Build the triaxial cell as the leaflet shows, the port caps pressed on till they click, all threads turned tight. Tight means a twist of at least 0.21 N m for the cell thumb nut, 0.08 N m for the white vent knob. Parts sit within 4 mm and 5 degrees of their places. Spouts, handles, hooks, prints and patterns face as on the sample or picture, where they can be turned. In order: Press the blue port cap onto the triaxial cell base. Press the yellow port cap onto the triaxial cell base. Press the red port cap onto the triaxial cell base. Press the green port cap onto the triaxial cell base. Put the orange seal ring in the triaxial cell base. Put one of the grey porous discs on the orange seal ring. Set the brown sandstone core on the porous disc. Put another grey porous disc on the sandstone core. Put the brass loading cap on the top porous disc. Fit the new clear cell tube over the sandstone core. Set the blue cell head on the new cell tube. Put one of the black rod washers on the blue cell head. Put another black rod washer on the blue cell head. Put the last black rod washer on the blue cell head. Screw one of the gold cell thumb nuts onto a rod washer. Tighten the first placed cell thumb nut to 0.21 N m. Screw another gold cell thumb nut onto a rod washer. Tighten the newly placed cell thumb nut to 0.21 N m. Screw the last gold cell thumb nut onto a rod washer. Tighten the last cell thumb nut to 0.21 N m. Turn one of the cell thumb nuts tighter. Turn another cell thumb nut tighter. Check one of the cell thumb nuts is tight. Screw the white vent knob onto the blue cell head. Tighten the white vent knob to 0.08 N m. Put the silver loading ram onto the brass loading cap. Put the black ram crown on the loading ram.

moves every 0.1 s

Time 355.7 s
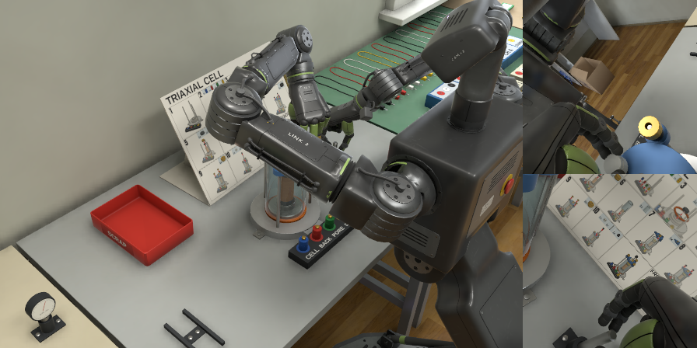C538 R546713555498600499407498537020t515529624i524565626m507565625r490540566l478539559e633660593 L522680509499600500463500593016t515469624i524441625m507436625r490458556l478458551e488635467

Lt499491498i499504499m499506498e502496501
L501499498500499500500t500498500i500501500m500501500r499500500
L501499498500496500500t500501500i500498500m500498500r500501500e502491498
L501499499500491500500t500503500i500496500m501496500e502489495
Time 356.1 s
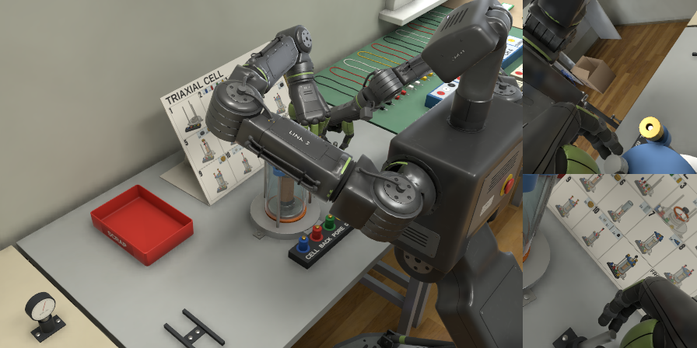C538 R546713555498600499407498537020t515529624i524565626m507565625r490540566l478539559e633660593 L522680509499600499460500592018t515471625i524440625m507435626r490458556l478458551e488633467

L501500499501485500500t500503500i500496500m500496500
L501500499501476500500
L500499499501467500500m500499500
L500500499501457500500i500498500m500501500r500500501l500501501
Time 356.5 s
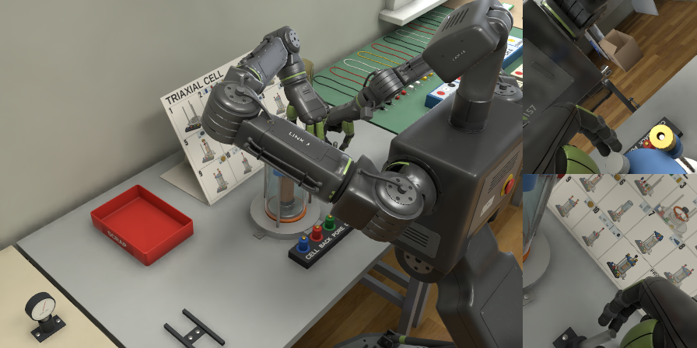C538 R547713555497600499407498537020t515529624i524565626m507565625r490540566l478539559e633660593 L522680509499600500431499572025t515473625i524436625m507431626r490458556l478458551e486632461

L500500498502451500500i500498500m500501500r500501502e487499462
L501499498502449500500i500498500
L501499498501449500500r500500502l500500501e492495454
L500500499501448500500r500500502l500500501
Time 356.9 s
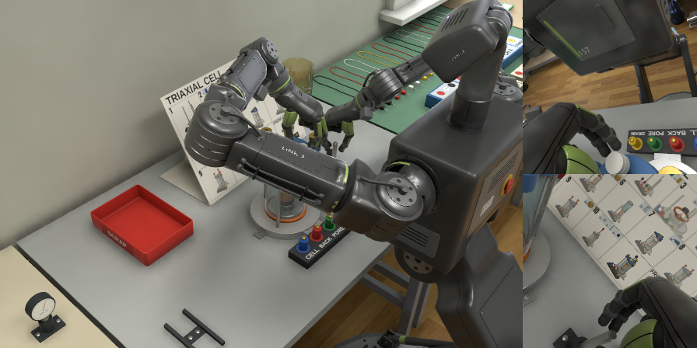C538 R546713555498600499407498537020t515529624i524565626m507565625r490540566l478539559e633660593 L522680509499600501400499505026t515474625i524433625m507432626r490459558l478459552e482631443

L500499499501448501500i500499500r500499504l501502505e502488453
L501499499501449501500r500500504l501502505
L501498499501449501500r500500504l500501502e512479461
L501498499501451500500l500500502
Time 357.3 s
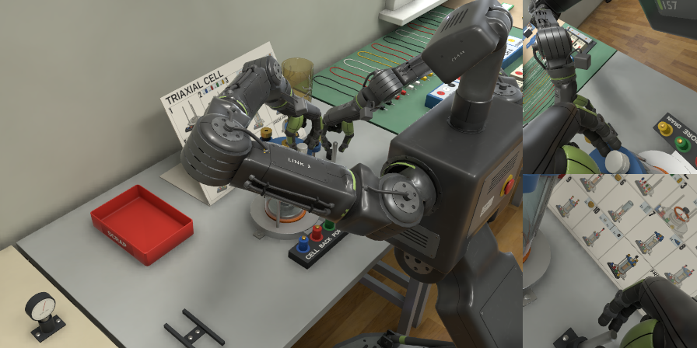C538 R546713555498600499407498537020t515529624i524565626m507565625r490540566l478539559e633660593 L521680509498600500426499433026t515474625i524433625m507432626r490459563l478461557e484624424

L502499500501453500500i499500500r500500502e526463478
L502499500500455501500r500500502
L502499500500457501500l501500502e548444499
L502499500500460501500r500501501
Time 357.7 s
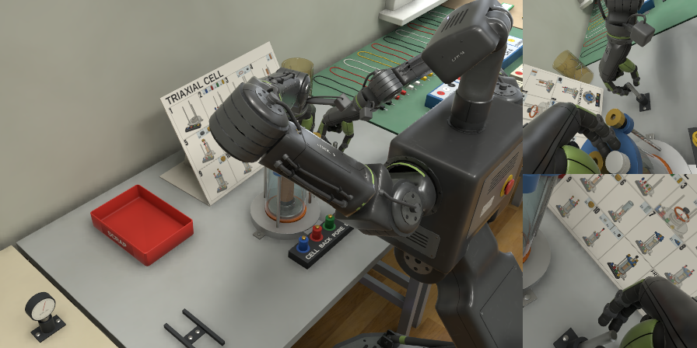C538 R546713555498600499407498537020t515529624i524565626m507565625r490540566l478539559e633661593 L522680509498600499484499401026t515474625i523433625m507432626r490459565l478461558e499605418

L501499500500464501500r500501501e569444518
L500499500501466501500e565457521
L500498499501465501500e543476518
L499499499501463500500m499499500e523488518
